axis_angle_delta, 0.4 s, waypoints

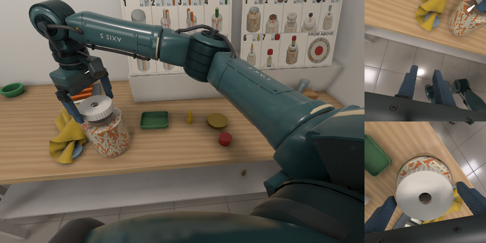R 531 -12 180, 0 2 -100, -62 79 2, 108. L 368 205 224, 40 -16 -90, -40 -92 -1, 28. Camera 99 -41 473, 61 -36 -71, -51 -86 0

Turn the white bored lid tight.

right position: 0.0 0.0 0.0; gripper: 5.1
